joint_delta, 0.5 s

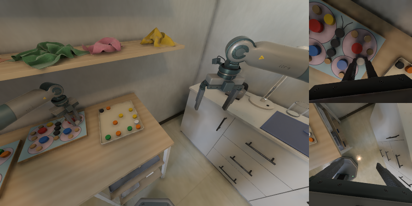R joints 106 53 -88 117 -75 98 -115, 515 -271 241, 0 0 -100, 0 -100 0, 128. L joints 61 66 -60 90 -101 93 -91, 580 533 35, 0 0 -100, 93 -37 0, 30. Torso joints 631. Base. Camera 139 2 585, 76 1 -65, 1 -100 0

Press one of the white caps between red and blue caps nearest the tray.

L507501502503504510502515 B500500500
